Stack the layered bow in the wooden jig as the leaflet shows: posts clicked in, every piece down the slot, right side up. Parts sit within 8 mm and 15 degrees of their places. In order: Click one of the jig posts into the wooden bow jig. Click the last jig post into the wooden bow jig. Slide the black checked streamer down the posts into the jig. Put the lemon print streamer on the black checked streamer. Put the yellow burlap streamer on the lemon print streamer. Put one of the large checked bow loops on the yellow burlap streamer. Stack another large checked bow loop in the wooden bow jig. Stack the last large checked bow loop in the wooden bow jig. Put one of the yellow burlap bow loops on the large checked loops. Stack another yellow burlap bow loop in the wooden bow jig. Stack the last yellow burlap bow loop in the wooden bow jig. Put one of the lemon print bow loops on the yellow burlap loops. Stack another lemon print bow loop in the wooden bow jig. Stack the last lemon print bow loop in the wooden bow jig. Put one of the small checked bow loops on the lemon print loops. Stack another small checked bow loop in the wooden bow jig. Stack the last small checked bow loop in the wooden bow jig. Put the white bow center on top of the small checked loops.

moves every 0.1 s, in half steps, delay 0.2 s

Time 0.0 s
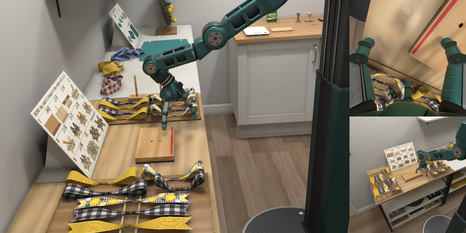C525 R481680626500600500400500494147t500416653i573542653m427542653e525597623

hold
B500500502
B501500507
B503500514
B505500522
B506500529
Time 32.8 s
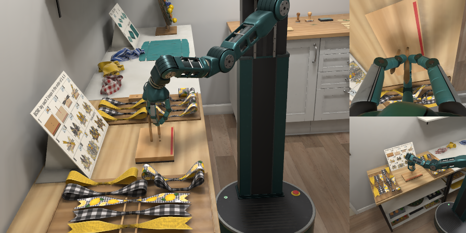C525 R468669596499600502570502429004t500489652i508505652m491505652e530621624

Ri485489490m515489490
Ri485489490m515489490
Ri485489490m515489490
Ri485489490m515489490
R502502498498500500500i485489490m515489490
R502504498i485489490m515489490
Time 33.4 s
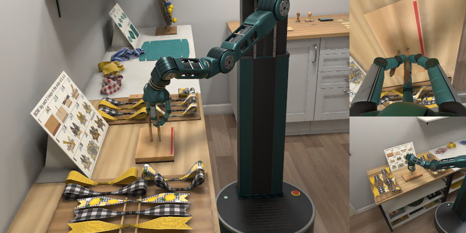C525 R467670596499600502570502429004t500489652i508505652m491505652e530622625

R500508500i485489490m515489490
R500510500i485489490m514489490
R500510500i486489490m514489490
R500512500i486489490m514489490
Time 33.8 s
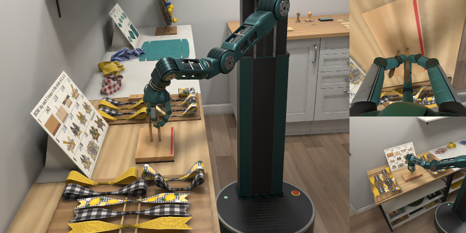C525 R468671596500600501570501429004t500489652i508505652m491505652e530622625

R500512500i486489490m514489490
R502512500i486489490m514489490
R500510500i486489490m514489490
R500510500i486489490m514489490
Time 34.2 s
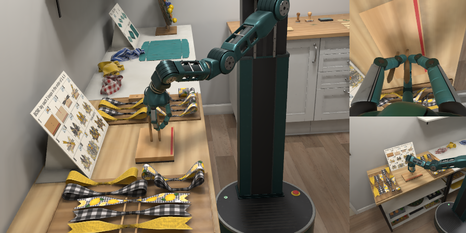C525 R468673596500600501570501429004t500489652i508505652m491505652e530623625

R500510500i486489490m514489490
R502510500i486489490m514489490
R502508500i486489490m514489490
Ri486489490m514489490
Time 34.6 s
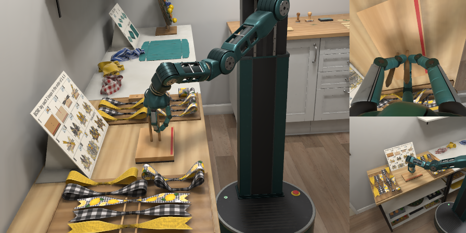C525 R468675596499600501570501429004t500489652i508505652m491505652e531623625

Ri486489490m514489490
Ri486489490m514489490
R500500500500500500500i486489490m514488490
Ri486489490m514488490
Ri486489490m514488490
Ri486489490m514488490
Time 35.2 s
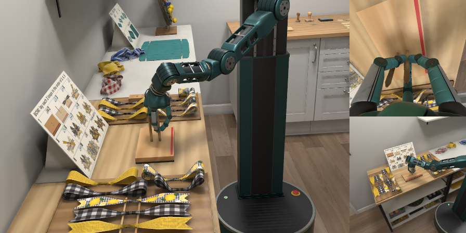C525 R468675596499600501570501429004t500489652i508505652m491505652e531623625

Rt500512494i488490492m512490492
Rt500505498i495496497m505496497
Rt500499500i501500500m499500500
Rt500499500
Rt500498500i501501500m499501500
Rt500498500i502501500m498501500
Rt500496500i504503500m496502500
Rt500491500i509505500m492505500
Rt500493500
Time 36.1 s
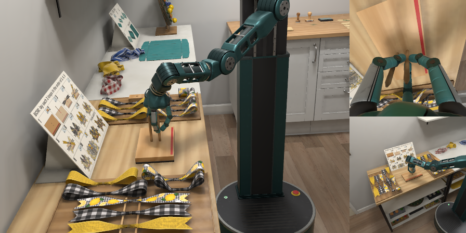C525 R468675596499600501570501429009t500486652i510506652m489506652e531623625

R500500500
hold
hold
hold
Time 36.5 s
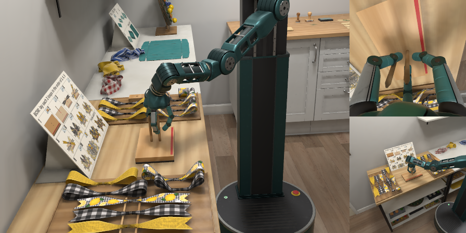C525 R468676596499600501570501429026t500478652i518510652m482511652e531623625

R500486500
R502470500
R502442500
R502424500
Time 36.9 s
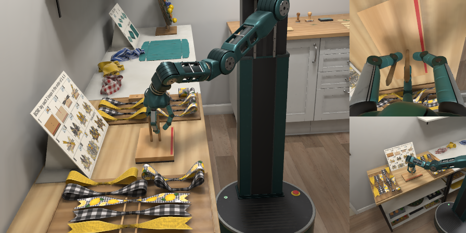C525 R468674596499600501570501429027t500478652i519511652m481511652e531623625

R500430500
R500454500
R500478502
hold
